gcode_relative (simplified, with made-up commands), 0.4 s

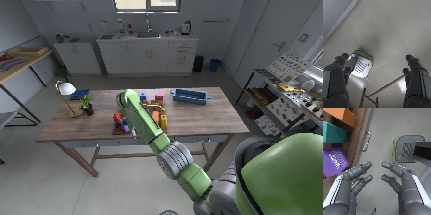R 538 -62 193, 0 -1 -100, -100 -3 0, 22, tips 18 -19 147, 18 19 146, -18 19 146, -18 -19 146. L 62 598 124, 0 0 -100, 89 45 0, 126, tips 18 74 147, 18 -74 147, -18 -74 147, -18 74 147. Base. Head -24 44. Camera 105 -31 790, 66 -29 -69, -40 -92 0

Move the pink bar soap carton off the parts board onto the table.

T1 G91 G1 X-1.1 Y0.0 Z0.6 A0.0 B0.0 C0.0 S22.3
T2 G91 G1 X-1.0 Y0.0 Z0.1
M100 (base) 36.9 -1.3 -0.8
